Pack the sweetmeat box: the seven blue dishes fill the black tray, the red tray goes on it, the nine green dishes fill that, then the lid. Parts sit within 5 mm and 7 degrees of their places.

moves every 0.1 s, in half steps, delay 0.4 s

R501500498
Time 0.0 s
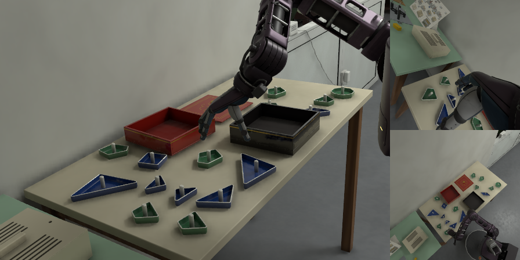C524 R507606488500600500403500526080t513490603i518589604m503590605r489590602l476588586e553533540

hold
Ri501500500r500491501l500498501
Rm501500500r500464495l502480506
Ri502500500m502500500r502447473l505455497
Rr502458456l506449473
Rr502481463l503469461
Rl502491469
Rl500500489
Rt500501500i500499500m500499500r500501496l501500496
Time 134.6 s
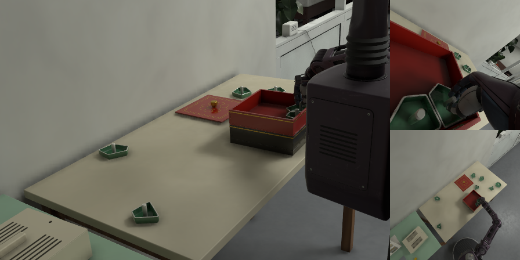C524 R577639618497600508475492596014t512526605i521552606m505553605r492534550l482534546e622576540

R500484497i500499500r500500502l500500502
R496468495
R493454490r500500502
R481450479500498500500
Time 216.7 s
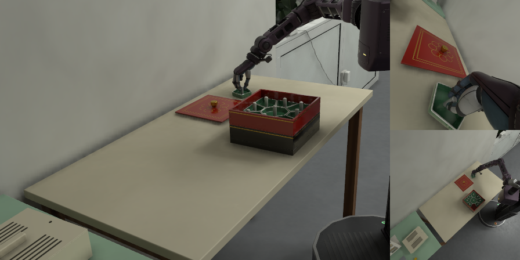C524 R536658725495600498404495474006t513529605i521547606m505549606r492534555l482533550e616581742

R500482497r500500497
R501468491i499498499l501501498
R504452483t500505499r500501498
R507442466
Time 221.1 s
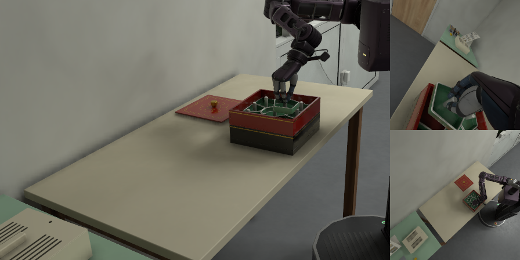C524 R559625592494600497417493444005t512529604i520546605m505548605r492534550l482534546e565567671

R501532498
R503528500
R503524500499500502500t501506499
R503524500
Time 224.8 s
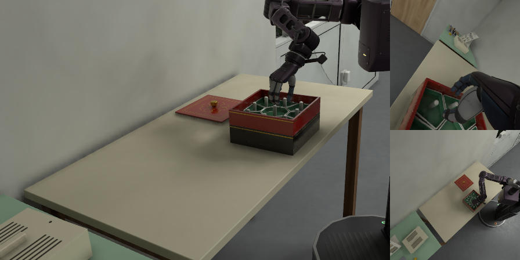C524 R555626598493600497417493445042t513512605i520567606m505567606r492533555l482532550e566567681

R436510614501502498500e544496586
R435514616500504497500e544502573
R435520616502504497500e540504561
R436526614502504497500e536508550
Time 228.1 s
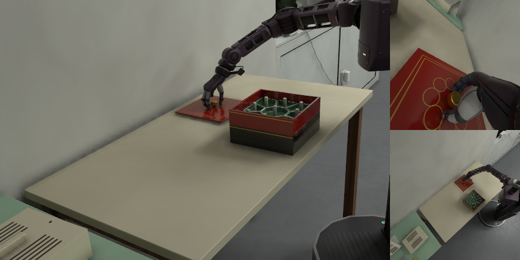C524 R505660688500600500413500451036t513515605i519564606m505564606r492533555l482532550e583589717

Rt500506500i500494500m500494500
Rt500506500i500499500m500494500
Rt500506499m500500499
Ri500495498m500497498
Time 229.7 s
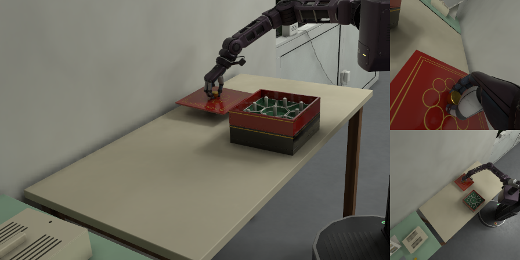C524 R507646684499600501413500452016t512525604i520555605m505552605r492534550l482533546e584577720

R544444435500498497500
R547456430e500464493
R549468427500498500500t502516495i499490497r499501500l500501500e495468487
R552480424500498500500
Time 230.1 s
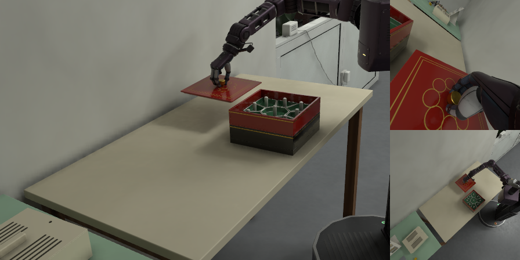C524 R515632673499600501413500451016t513525604i520555605m504552605r492534548l482534543e587567722

R554488421
R554490421500498500500
R555488419
R555488419498498499500
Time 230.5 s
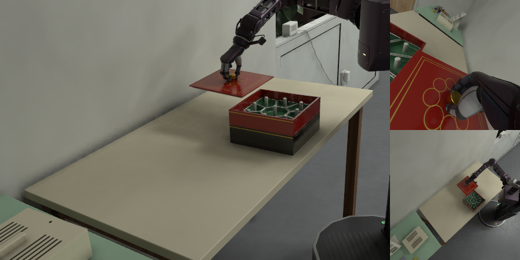C524 R525625658500600501414500450016t513525604i520555605m504552605r491535547l482535543e586561719

R555490419e473488459
R554490421500498500500e472486450
R554488421500496500500e471490445
R553490422e471490440
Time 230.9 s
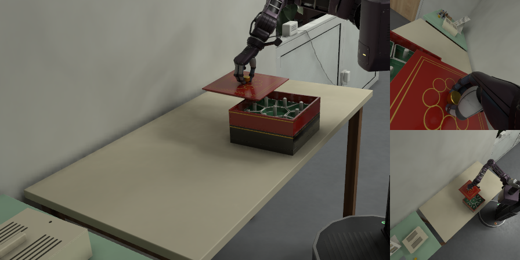C524 R537623641500600500414500449016t513525604i520555605m504552605r491535548l482535543e581560713

R549496427e473494439
R541504439500498500500e477502447
R531510456e483506458
R519512477
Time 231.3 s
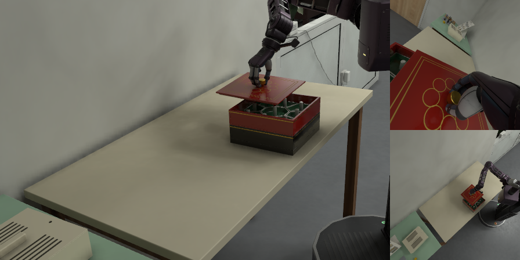C524 R548622624500600500415500447016t513525604i520555605m504552605r491535548l482535543e575557701

R508508489
hold
R502500497
hold
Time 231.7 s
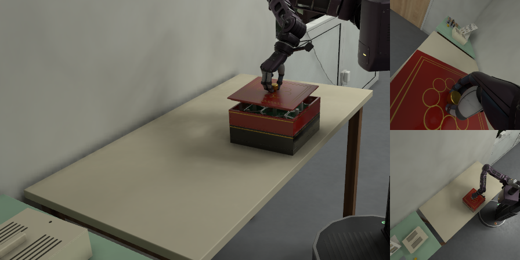C524 R554624615500600500415500447016t513525604i520555605m504552605r491535548l482535543e571558692

hold
R502504501496502499500
R502510501492504497500
R500514500
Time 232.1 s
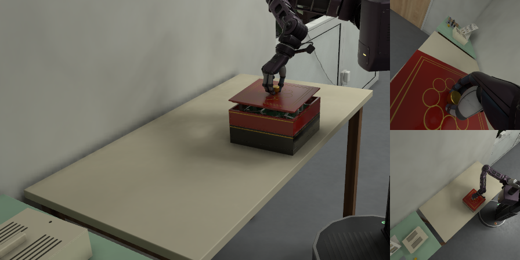C524 R555625614500600500415500447016t513525604i520555605m504552605r491535548l482535543e570559691

R501514498497500498500
R502508497
R502500497500500500500
R501498498
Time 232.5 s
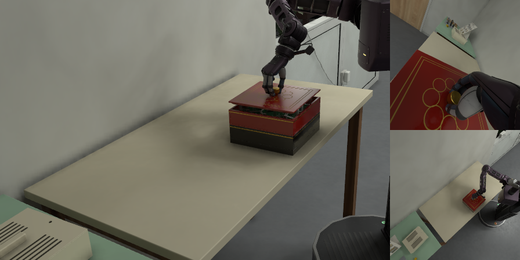C524 R555627615502600497415500448016t513525604i520555605m504552605r491535548l482535543e570562693

hold
hold
hold
R501500498
R501504498
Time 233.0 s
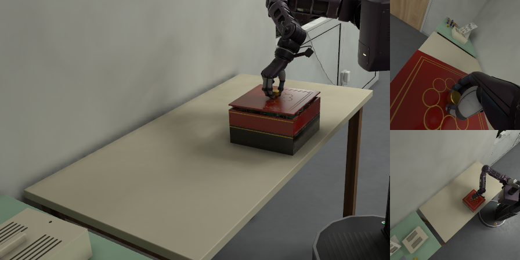C524 R554628615502600496415500448016t513525604i520555605m504552605r491535548l482535543e570563693

R502510497
R502510497
R501508498
R503506500
R504504498t501516495i498489497m501494498r500501499
hold
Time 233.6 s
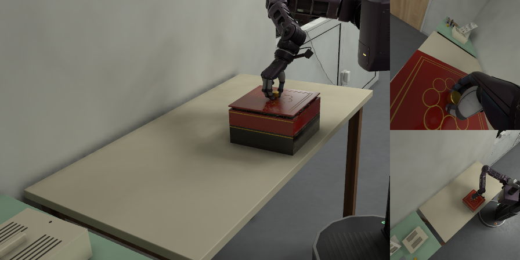C524 R554630615502600496415500448016t513525604i520555605m504552605r491535548l482535543e570565693

hold
R501498498
hold
R501500498t501513496i498492497m500496498
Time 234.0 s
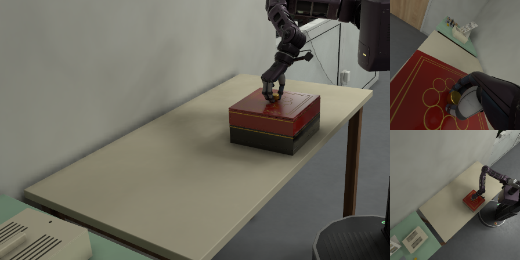C524 R554632615502600496415500448016t513525604i520555605m505552605r491536547l482535543e570566693

Rt500504499i499497499m500499499
Rt500499500i500501500m500501500
Rt500497500i500503500m500503500
Rt500495500i500505500m500505500
Rt500486500i500514500m500516500r500499504l501498502
Rt499485500i500514500m500518500r500499503l500499502
Rt499490500i500508500m500516500r500498506l500499504
Rt500498500i500501500m500510500r500500503
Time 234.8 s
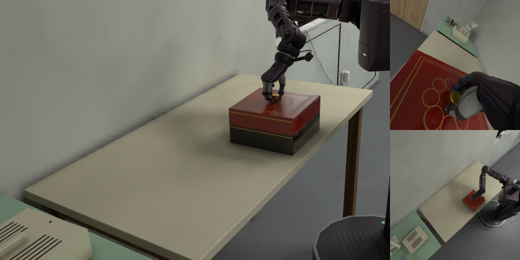C524 R554632615502600496415500448022t513522604i520558605m505555605r491536547l482535543e570566693

Rt500502500i500498500m500505500r500500503
Ri500498500m500501500r500500502l500500501
R502492497m500499501l500500501
R502480497m500497501r500500502l500500501
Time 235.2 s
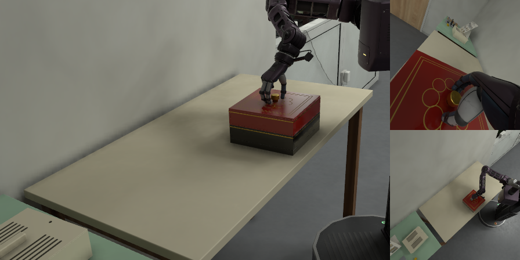C524 R554632615502600496415500448050t512509604i520570605m505573604r492534552l482534547e570566693

R502464494m500495500l500500501
R504452488m500495500r500500501e506458492
R506446470m500496500l501500501
R509446450
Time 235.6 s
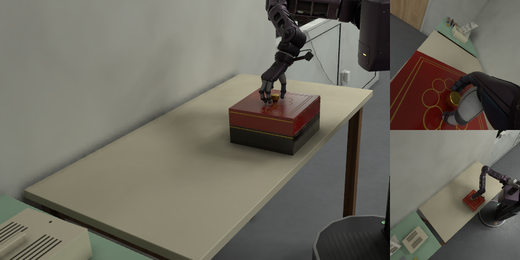C524 R554630615502600496415500448047t513511604i520568605m505574605r492534554l481534548e570564693

R512452425
R515460407l500499501
R517468407e496478406
R516474416e502476418
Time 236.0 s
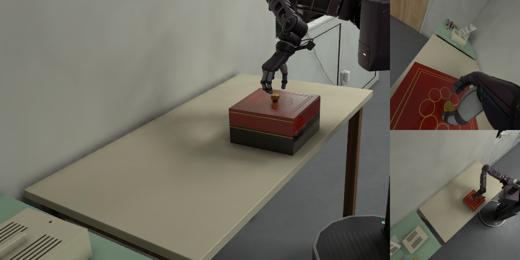C524 R555619609502600496415500448044t513511604i520568605m505568605r492534555l482534549e570556688

R513482438e503488438
R509488460
R506494482
R502498494
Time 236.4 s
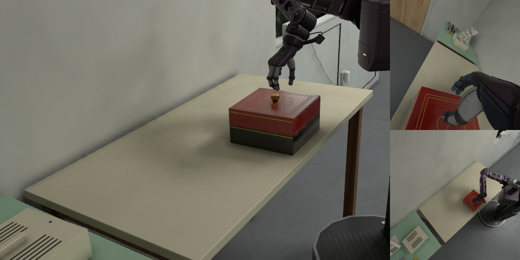C524 R558612590502600497415500448044t513511604i520568605m505568605r492534556l482533550e569551670

hold
hold
hold
hold
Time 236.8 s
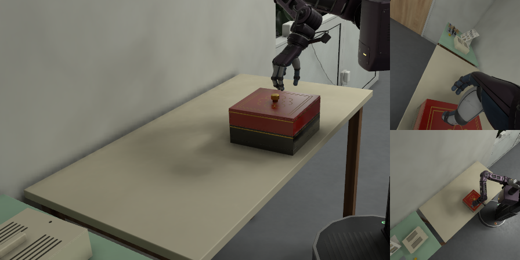C524 R560610585502600496415500448044t513511604i520568605m505568605r492534555l482533550e569550665

hold
hold
hold
hold
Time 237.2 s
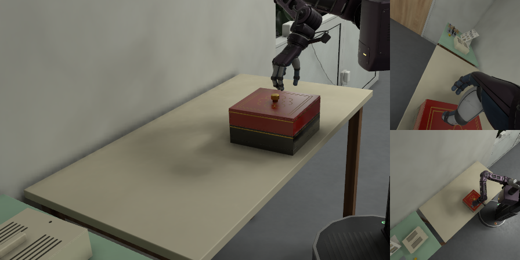C524 R559610585502600496415500448044t513511604i520568605m505568605r492534555l482533550e569550665

hold
hold
hold
hold
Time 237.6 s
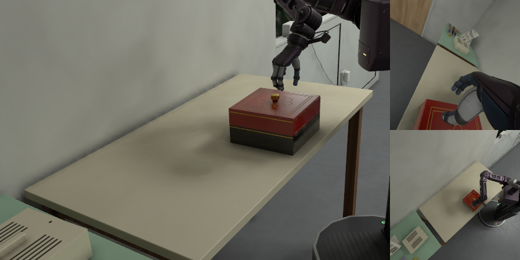C524 R559610585502600496415500448044t513511604i520568605m505568605r492534556l482533550e569550665

done
